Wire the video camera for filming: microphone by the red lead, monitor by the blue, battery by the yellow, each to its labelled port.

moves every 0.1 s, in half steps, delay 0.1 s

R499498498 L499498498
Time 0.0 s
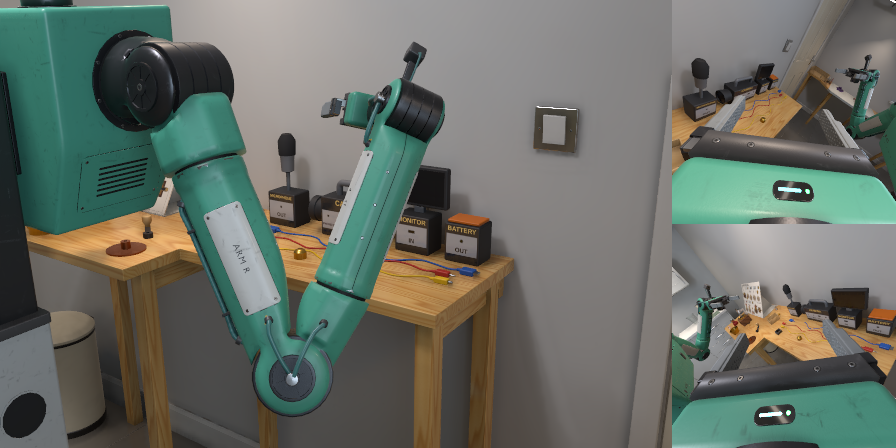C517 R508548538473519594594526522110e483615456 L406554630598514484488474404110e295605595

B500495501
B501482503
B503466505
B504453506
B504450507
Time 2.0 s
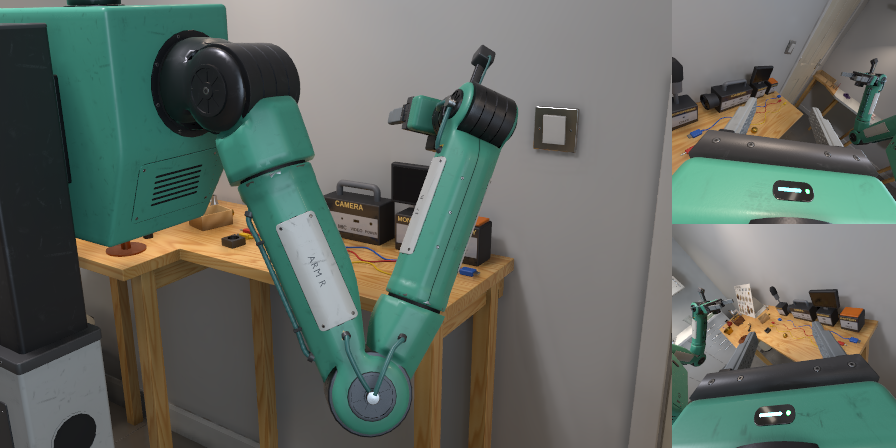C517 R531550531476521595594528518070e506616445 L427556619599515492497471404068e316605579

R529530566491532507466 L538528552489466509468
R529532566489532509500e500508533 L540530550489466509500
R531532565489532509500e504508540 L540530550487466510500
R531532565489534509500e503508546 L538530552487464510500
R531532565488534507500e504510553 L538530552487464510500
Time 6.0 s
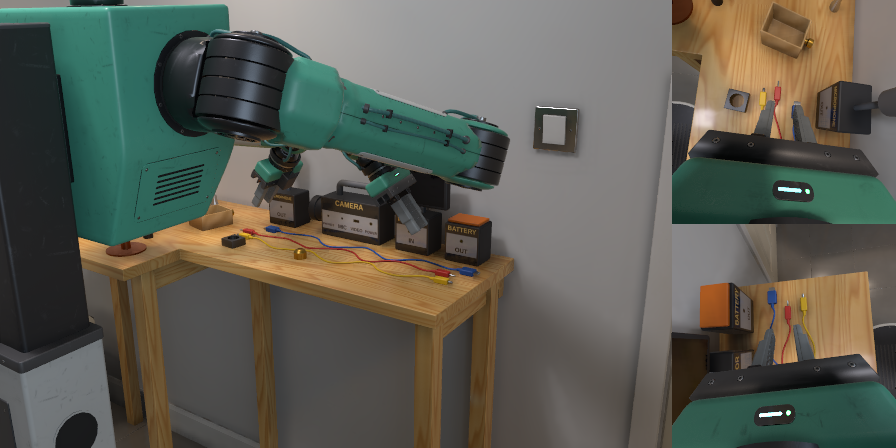C517 R538613593552581472449503414028e550560523 L452614653456581538561496579028e382560639

R490506497497510502500e491496515 L495506491e513494500
hold
hold
L500498497500500500500
hold
L499498498
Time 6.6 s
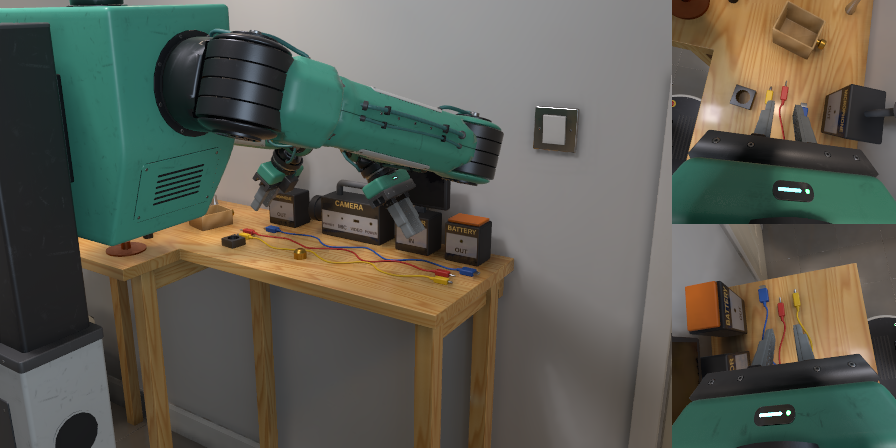C517 R536615593549581467444500417028e548558527 L452615651452581533556500583028e385558639

hold
hold
R498498497 L498496497
hold
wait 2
R508508491e504490499 L492510503e501488504
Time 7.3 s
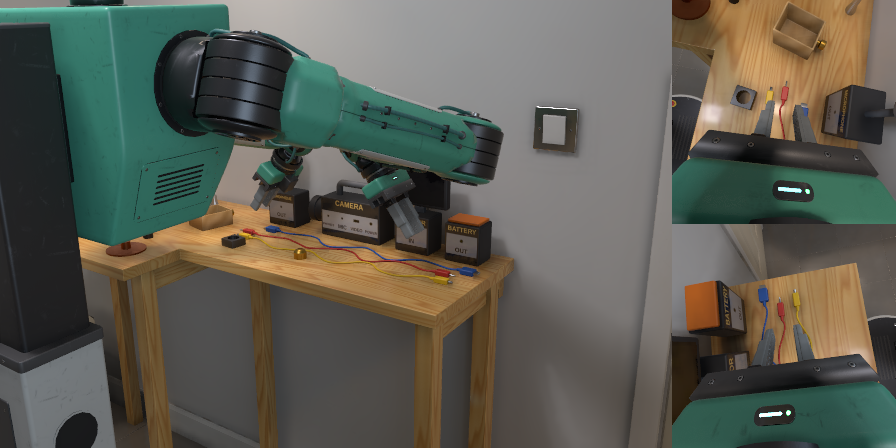C517 R536615593549581467444500417028e548558526 L451615651452581533556500583028e385558639

R520522487500502500500e512480496 L485522510e497482505
R534536478500504500500e515474490 L476538519e488494504
R543544474500504500500e516484482 L471548525500502500500
R546550471501504502500e512502480 L470552526
R544548475501504502500 L472548522
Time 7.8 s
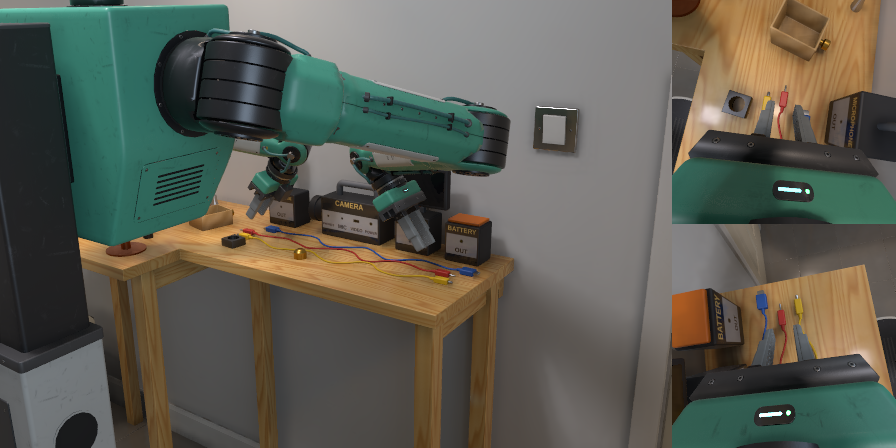C517 R542622589548581466442500418028e551554524 L447622655452581533557500582028e382557640

R529540482 L481540512
R513532490 L492528503
R502526496 L499522498
R499522498 L499520498
R499512498 L499512498
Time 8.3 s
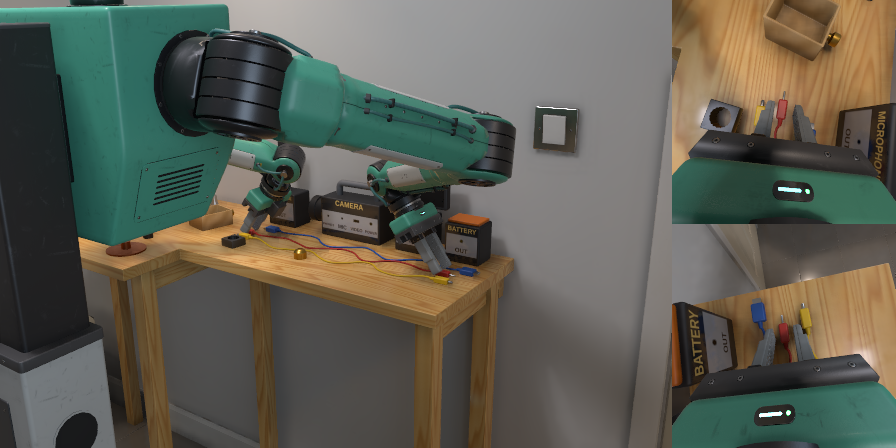C517 R549632586547581465441500419028e552558521 L444632658452581533557500582028e380561639

hold
hold
L499506498
R499502498500500500472 L499504498499502498472
hold
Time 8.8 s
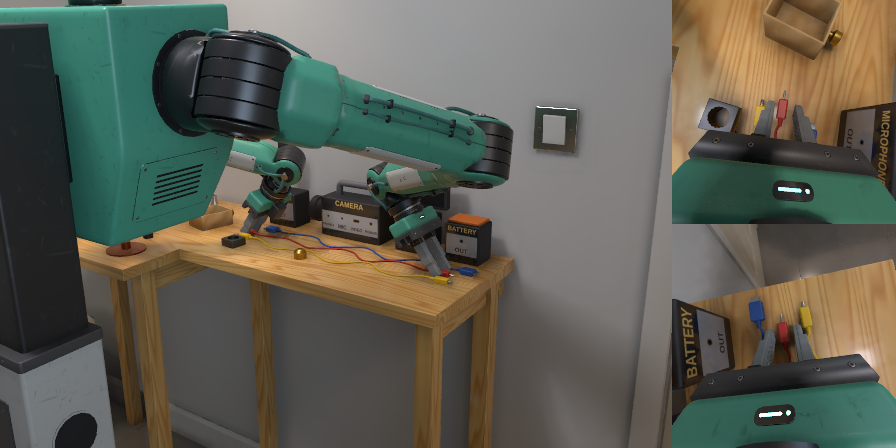C517 R549633586547581465441500419028e551558521 L444633658452581533557500582028e380561639

hold
hold
R500500500 L497502500
R500488500500498500500 L499490498500502500500
R498472501500494500500 L499474498500506500500
R485446504500484500500 L498444497500516500500
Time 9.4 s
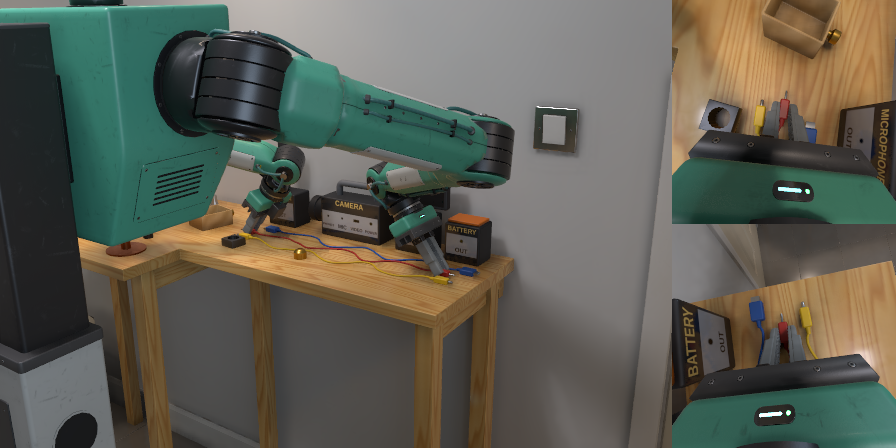C517 R549632586548581466442500419013e552558521 L444632658453581534558500581013e380561639

R468424508502476499500 L494422492500524500500
R450412511502472499500 L492410486500530500500
R441412516500468500500e500454520 L492408483500534500500e468446518
R436422519498466501500e498436532 L493416485500536500500e472430517
R436430519500466500500e494422538 L493430485498536501500e476430514
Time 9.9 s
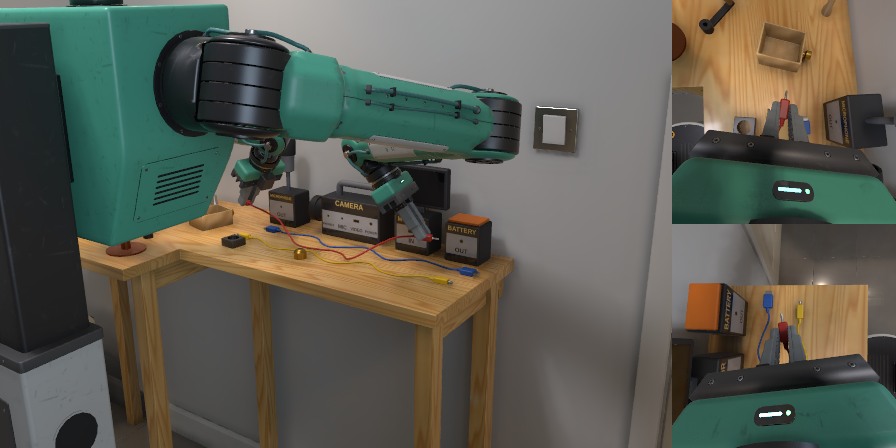C517 R539613589554581479463501407013e554549521 L443611656463581545577499564013e372550643

R438446518500466500500e490426536 L493448485498536501500
R438458518500464500500e486452531 L492464483500536500500
R439476520498464501500e484476528 L494478482500536500500
R439488520500464500500 L495490484500536500500
R440494521500464500500 L495498484500536500500
